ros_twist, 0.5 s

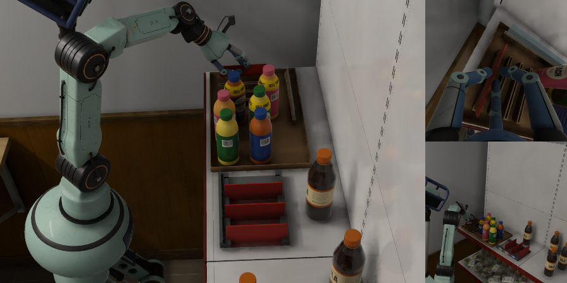R 447 270 67, 69 -1 -72, -1 -100 0, 18, tips 0 -17 146, 15 8 147, -15 8 147. Base. Camera 393 -1190 1199, -3 71 -70, 100 -2 -6

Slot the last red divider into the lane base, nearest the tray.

twist: {linear: {x: 0.000, y: -0.001, z: -0.021}, angular: {x: 0.00, y: 0.00, z: 0.00}}
gripper: {position: 0.016}
thumb: {thumb_x: 0.000, thumb_y: 0.004, thumb_z: 0.000}
index: {index_x: -0.004, index_y: -0.002, index_z: 0.001}
middle: {middle_x: 0.004, middle_y: -0.002, middle_z: 0.000}
cmd_vel: {linear: {x: 0.000, y: 0.000}, angular: {z: 0.000}}
